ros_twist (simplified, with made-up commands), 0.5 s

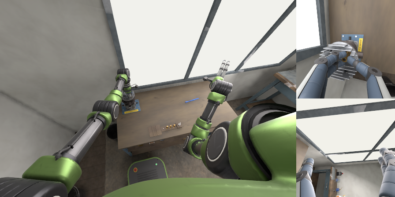R 547 -615 535, 77 -64 0, 0 0 100, 126, tips 0 -87 139, 12 86 140, -12 85 140. L 704 14 274, 27 -9 -96, -96 6 -28, 1, tips 0 12 144, 12 -6 146, -12 -6 146. Base. Camera 105 -18 1029, 56 -12 -82, -22 -98 0

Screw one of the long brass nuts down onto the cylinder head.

right_twist: {linear: {x: 0.000, y: 0.000, z: 0.000}, angular: {x: 0.00, y: 0.00, z: 0.00}}
right_gripper: {position: 0.126}
right_thumb: {thumb_x: 0.000, thumb_y: 0.000, thumb_z: 0.000}
right_index: {index_x: 0.000, index_y: 0.000, index_z: 0.000}
right_middle: {middle_x: 0.000, middle_y: 0.000, middle_z: 0.000}
left_twist: {linear: {x: 0.004, y: 0.003, z: 0.003}, angular: {x: 0.48, y: 0.01, z: -1.97}}
left_gripper: {position: 0.001}
left_thumb: {thumb_x: 0.000, thumb_y: -0.005, thumb_z: -0.003}
left_index: {index_x: 0.000, index_y: 0.002, index_z: -0.001}
left_middle: {middle_x: 0.000, middle_y: 0.003, middle_z: -0.001}
cmd_vel: {linear: {x: 0.000, y: 0.000}, angular: {z: 0.000}}
